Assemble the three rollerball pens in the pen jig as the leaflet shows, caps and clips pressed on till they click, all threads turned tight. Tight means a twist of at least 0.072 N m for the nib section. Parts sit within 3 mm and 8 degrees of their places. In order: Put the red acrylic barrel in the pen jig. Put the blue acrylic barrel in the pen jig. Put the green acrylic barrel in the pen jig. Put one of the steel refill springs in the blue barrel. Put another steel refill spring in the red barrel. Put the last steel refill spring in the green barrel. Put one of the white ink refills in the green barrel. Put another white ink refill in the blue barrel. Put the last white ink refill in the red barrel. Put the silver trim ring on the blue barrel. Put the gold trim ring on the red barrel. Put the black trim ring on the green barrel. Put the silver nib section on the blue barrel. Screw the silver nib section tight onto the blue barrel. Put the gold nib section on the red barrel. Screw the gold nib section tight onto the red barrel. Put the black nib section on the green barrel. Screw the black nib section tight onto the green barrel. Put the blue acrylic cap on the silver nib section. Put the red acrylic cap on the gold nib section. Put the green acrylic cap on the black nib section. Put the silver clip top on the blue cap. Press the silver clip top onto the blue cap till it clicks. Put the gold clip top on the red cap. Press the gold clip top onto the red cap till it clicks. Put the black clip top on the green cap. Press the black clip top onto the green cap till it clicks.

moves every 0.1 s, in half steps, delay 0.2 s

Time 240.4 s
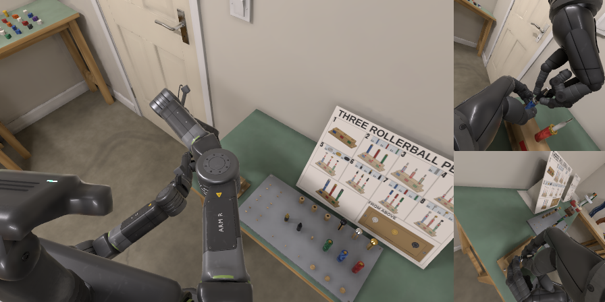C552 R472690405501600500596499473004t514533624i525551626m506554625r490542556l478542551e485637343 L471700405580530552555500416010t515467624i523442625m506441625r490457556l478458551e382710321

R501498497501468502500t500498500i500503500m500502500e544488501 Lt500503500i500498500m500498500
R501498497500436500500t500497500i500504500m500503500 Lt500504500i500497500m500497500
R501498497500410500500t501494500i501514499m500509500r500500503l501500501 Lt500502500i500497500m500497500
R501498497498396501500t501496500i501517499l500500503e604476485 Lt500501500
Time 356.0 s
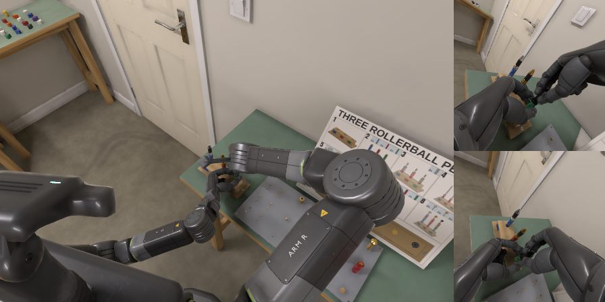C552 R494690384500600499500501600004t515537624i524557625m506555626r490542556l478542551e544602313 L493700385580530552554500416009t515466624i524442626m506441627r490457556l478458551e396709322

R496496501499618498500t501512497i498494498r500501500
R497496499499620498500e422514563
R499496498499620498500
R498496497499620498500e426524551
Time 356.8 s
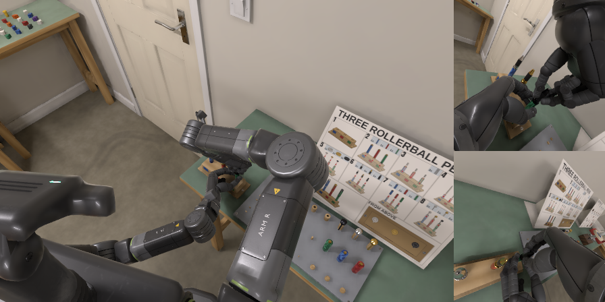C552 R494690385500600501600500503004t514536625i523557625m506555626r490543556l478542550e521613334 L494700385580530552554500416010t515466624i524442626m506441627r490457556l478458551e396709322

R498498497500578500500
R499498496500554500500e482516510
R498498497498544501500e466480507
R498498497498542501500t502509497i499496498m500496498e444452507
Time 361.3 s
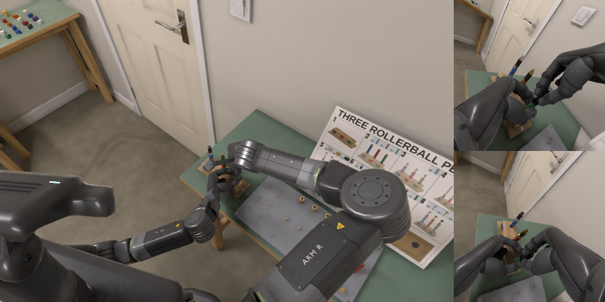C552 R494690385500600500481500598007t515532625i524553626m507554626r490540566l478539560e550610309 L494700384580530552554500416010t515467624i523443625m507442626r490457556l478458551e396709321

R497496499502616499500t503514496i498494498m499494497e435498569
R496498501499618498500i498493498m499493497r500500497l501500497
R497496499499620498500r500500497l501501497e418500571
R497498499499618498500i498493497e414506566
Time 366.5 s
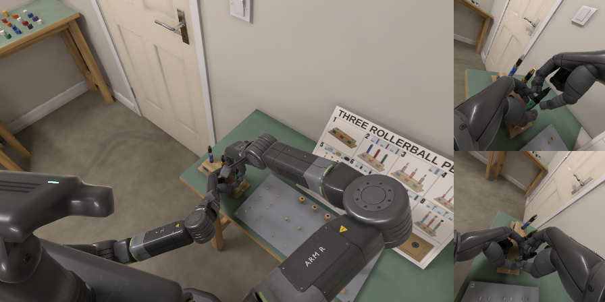C552 R494692384500600500446500584022t515528624i524565625m506566625r490540566l479539559e552613308 L494701384580530552554500416022t515472624i524435625m506435625r490460566l479461559e396709322

Lt500496500i500505500m500505500
Lt500496500i500505500m500505500
Lt500501500i500505500m500500499
Lt501493498i499503499m500504498
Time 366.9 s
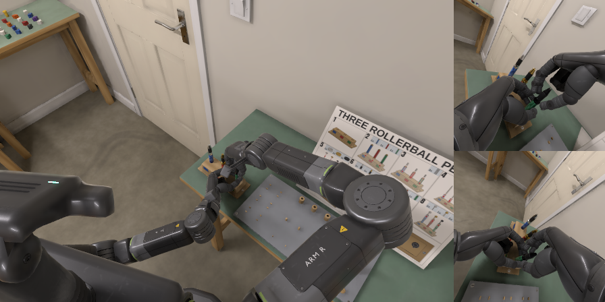C552 R494692384500600500446501584022t515528624i524565625m506566625r490540566l479539559e552613308 L494701384580530552554500416013t515468624i524440625m506440626r490460566l479461559e396709322

Lt502481494i498507497m499509496r500499498l500500498
Lt503471488i497512495m499514494r500500497
Lt503471487i498513494m499514493l501500497
Li498514494m499515493r500500497
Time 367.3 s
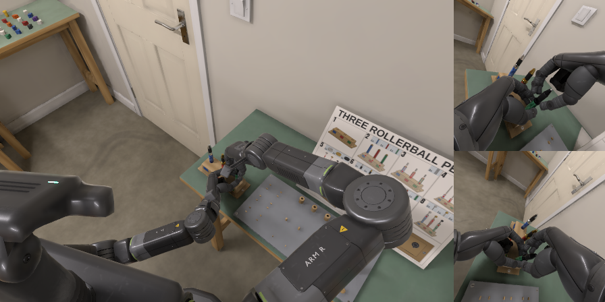C552 R494692384500600500446501584022t515528624i524565625m506566625r490540566l479539559e552613308 L494701385580530552554500416010t515467624i524442625m506441625r490460565l479461559e396709322

Lt503473488r500500497l501499497
hold
Lr499500497l500500498
R497498499 Ll500500498
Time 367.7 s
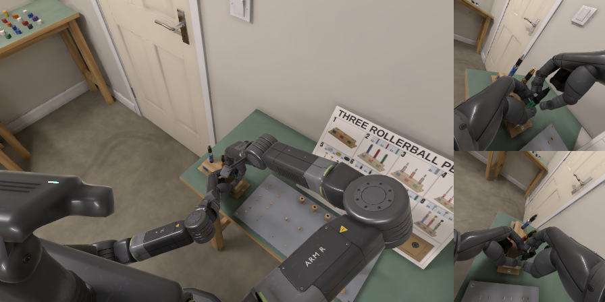C552 R494692384500600500446501584022t515528624i524565625m506566625r490540566l479539559e552613308 L494701384580530552554500416008t515465624i524442625m505441625r491460562l480461556e396709322

Li497514494r500499497l500500498
hold
Rt500504500i500497500m500496500 Lr500499498l500499498
R498498501t500505500i500496500m500495500
R499498503i500496500m500495500
R499498503t500504500i500496500m500495500 Lr499499499l500499499
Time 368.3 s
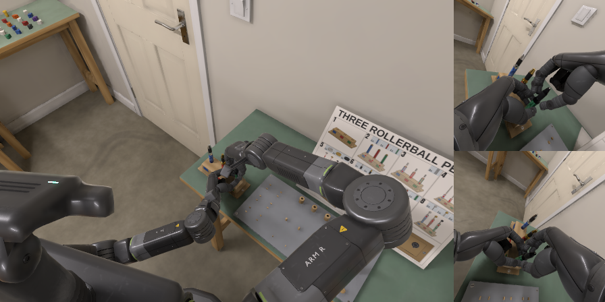C552 R494692384500600500446501584021t515529624i524565625m506565625r490540566l479539559e552613308 L494701385580531552554500416008t515465624i524442625m505441625r491459557l479460552e396709322

Rt500504500i500496500m500495500
Rt500504500i500495500m500495500
Rt499499500i500495500m500495500 Li497515494r500498500
Ri500495500m500495500
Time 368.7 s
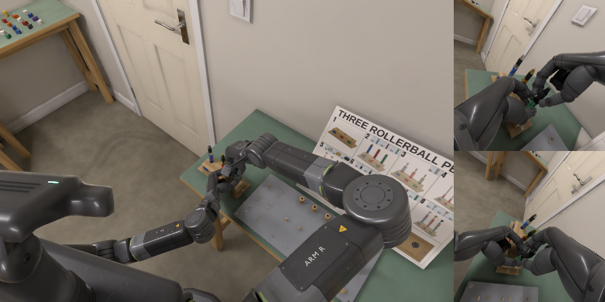C552 R495692385500600499446501584010t516533625i524559625m506558625r490540566l479539559e552614309 L494701385580531552554500416008t515465624i524442625m505441625r490458556l478459551e396709322

R499498498501506502500i499495500m500497500
R499500498500528500500t500504499i499499500m500499499e506508498
R498500497500550500500t501513496i499497498m500497497r500500499l500500499e508524497 Le500504500
R496500498500562500500t502520494i498494497m500493496r500500497l501500497e508536502
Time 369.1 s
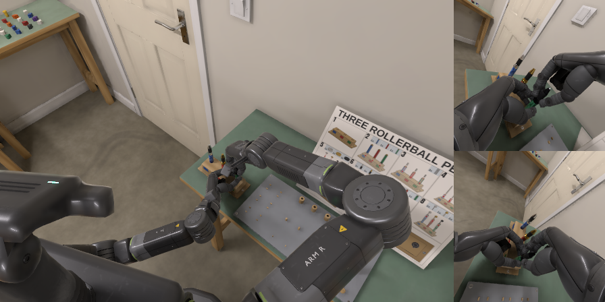C552 R495692385500600500447500585007t515532625i524554626m506554626r490540566l479539559e552613308 L494701384580531552554500416008t515465624i525443625m505441625r490457556l478458551e396709322

R497496499502574499500t503520493i498492496m500491495
R498496501500588500500t503519493i498491496m499490495r500500497
R496498501500602500500t504519493r500500497l501501497
R497498499500608500500i498492497m499488494e447500561
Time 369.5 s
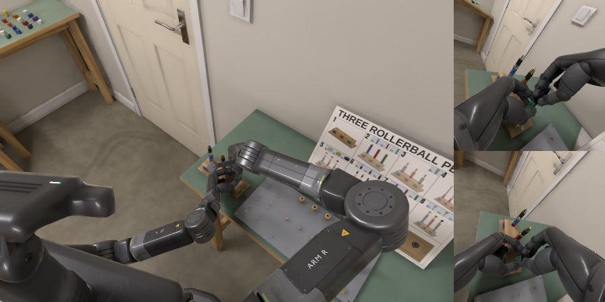C552 R495692385500600500482500598004t514536624i524555625m507555625r490540564l479539557e553618309 L494701385580531552554500416008t515465624i525442625m505441625r490457556l478458551e396709322

R497496499501610497500t506518494m500489495r500500497
R497496499499612498500t508518494r500500497l500500498e423498572
R496500498499612498500 Li495516493m500516492
R497498499499614498500t511519493m498488493r500501498l500500498
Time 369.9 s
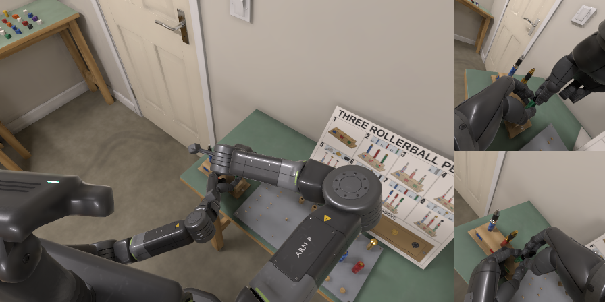C552 R495692385499600500548500587002t511536623i524553625m507554626r490540560l479540554e544619319 L494701385580530551554500416008t514465623i525442625m505441626r490457556l478458551e396708322

R497496499499614498500e425522554
R496498498498614501500t513518493i497492496m499492495r500501498l500501499e424508548
R498496497498592501500t514517494i497489495m500500501r499501499e439500535
R496496498500552500500t514515494m500499499
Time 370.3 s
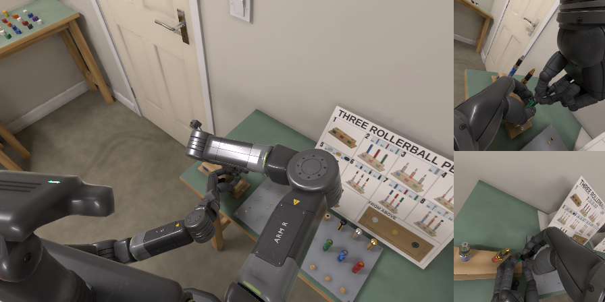C552 R495692385500600501595500532000t509538623i524554625m505547621r490541558l479540552e530622331 L494701385580530551554500416008t514464623i522441626m505441626r490457556l478458551e396709322

hold
Rr500501499l500501499 Lt503475490
R498496501498500501500
Rt515515495i496488495r500501499
